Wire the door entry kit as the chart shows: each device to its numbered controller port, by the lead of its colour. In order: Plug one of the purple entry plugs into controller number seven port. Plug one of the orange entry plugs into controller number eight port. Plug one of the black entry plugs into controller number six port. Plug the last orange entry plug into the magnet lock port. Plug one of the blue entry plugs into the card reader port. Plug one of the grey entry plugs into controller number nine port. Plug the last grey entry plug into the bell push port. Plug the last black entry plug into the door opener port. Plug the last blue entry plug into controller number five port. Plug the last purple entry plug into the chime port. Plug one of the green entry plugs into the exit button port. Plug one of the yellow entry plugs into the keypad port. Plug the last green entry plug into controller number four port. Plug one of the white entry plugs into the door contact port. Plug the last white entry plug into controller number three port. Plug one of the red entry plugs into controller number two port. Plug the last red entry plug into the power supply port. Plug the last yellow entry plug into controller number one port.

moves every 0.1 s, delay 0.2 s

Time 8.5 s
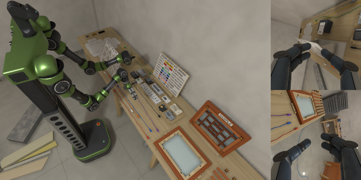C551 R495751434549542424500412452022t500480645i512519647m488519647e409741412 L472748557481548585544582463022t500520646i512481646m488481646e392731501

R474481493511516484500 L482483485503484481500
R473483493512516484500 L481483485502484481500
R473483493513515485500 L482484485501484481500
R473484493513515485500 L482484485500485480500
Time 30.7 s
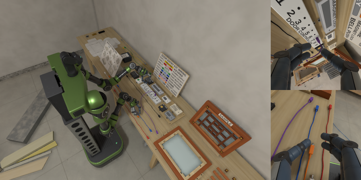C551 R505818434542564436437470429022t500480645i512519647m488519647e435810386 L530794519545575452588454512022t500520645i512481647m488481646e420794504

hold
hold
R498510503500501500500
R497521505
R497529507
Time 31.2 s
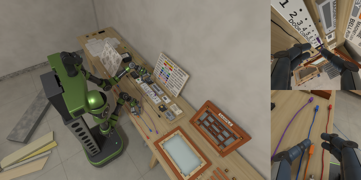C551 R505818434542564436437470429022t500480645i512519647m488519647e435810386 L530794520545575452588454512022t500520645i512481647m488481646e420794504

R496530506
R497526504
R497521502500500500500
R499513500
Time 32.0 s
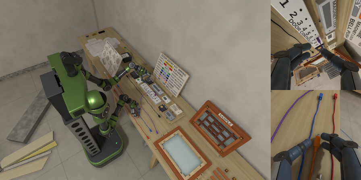C551 R504831437542564435435471429020t500482645i512519647m488519647e434810384 L530794519545575452588454512022t500520645i512481647m488481646e420794504

hold
Rt500503501i500495500m500495500
hold
Rt500503501i500494500m500494500
Rt500504500i500494500m500494500
Rt500505500i500494500m500494500
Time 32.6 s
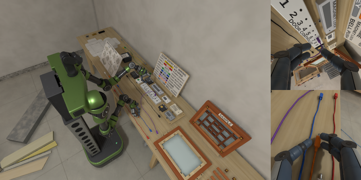C551 R504831437542564436435471429014t500484645i512515647m488515647e434810384 L530794520545575452588455512022t500520645i512481647m488481646e420794504

Rt500505500i500494500m500494500
Rt500499500i500494499m500499499
Rt500499500i500494500
Ri500495500 L500499499
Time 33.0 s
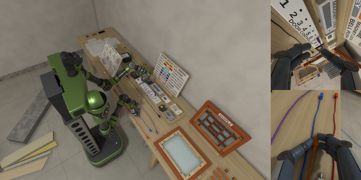C551 R504831437542564436436471429006t500487646i512509647m488511648e434810384 L530794520545575452588454512022t500520645i512481647m488481646e420794504

Ri500495500
Rt500505498i500497498m500495498
Rt500515493i500490494m500487495
Rt500524488i500484490m500480491
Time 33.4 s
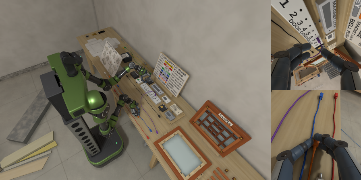C551 R504831437542564436436471429004t500486645i512503647m488512647e434810384 L530794520545575452588455512022t500520645i512481647m488481646e420794504

Rt500524487i500484491m500478490
R500497497t500522488i500487493
R501488495
R505478490
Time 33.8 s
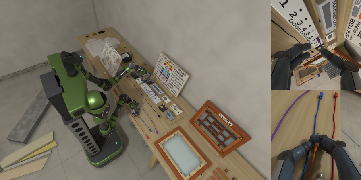C551 R504831437541564435436470429000t500491643i512496643m488512646e434810384 L530794520545575452588455512022t500520645i512481647m488481646e420794504

R510470483m500477489
R516469473
R523472462
R528477454
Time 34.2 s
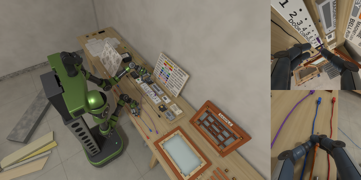C551 R506824433541564435436470429000t500492643i512496643m488512647e434810384 L530794520545575452588455512022t500520645i512481647m488481646e420794504

R531482449
R532486447
R532490446
R533492445
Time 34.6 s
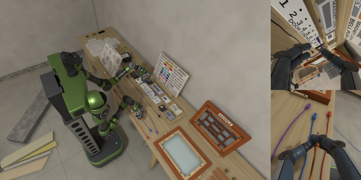C551 R516817418541565436436470429000t500492643i512496643m488512647e430809381 L530794519545575452588454512022t500520645i512481647m488481646e420794504

R533494445
R533496445
R533497446
R531498449
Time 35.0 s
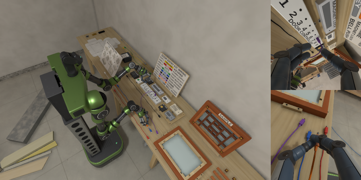C551 R527815400541565435436470429000t500492643i512496643m488512647e427809381 L530794519545575452588454512022t500520645i512481647m488481646e420794504

R529499453
R526499458
R523499463
R519499468
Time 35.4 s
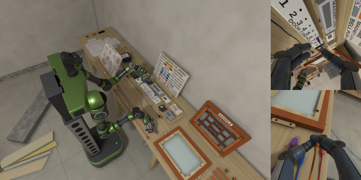C551 R538814383541565435436470429000t500492643i512496643m488512647e429809384 L530794519545575452588455512022t500520645i512481647m488481646e420794504

R515499474
R511499481
hold
R502499495
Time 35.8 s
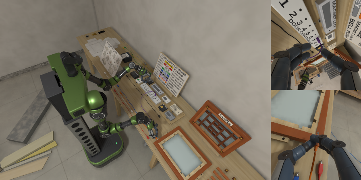C551 R544814373541564435436470429000t500492643i512496643m488512647e433810385 L530794519545575452588455512022t500520645i512481647m488481646e420794504

hold
hold
hold
R499489502500499498500 L492496506503499501500
